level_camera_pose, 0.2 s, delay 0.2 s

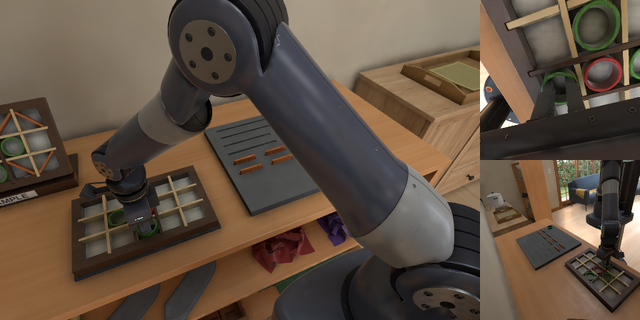R -220 568 378, 0 100 0, -40 0 91, 18. Base. Camera 605, 0 68 73, 100 0 0
R445642344500600500460500591018 B500500500

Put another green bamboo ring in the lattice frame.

R445644344500600500460500591025
